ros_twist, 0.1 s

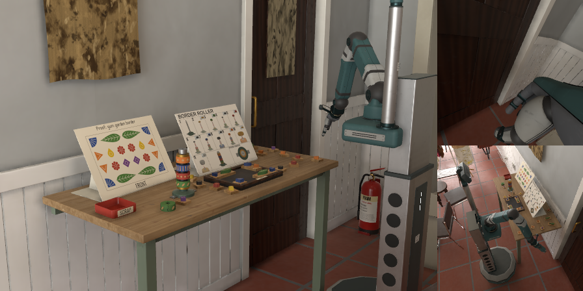R 517 -334 72, 30 15 -94, 45 -89 0, 16, tips 15 25 125, 15 69 126, 6 44 75. Base. Camera -946 2253 674, 64 -74 -23, -76 -65 0

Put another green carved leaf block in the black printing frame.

twist: {linear: {x: 0.217, y: 0.146, z: 0.003}, angular: {x: -0.01, y: 0.02, z: 0.42}}
gripper: {position: 0.016}
thumb: {thumb_x: 0.000, thumb_y: 0.000, thumb_z: 0.000}
index: {index_x: 0.000, index_y: 0.000, index_z: 0.000}
middle: {middle_x: 0.000, middle_y: 0.000, middle_z: 0.000}
cmd_vel: {linear: {x: 0.000, y: 0.000}, angular: {z: 0.00}}
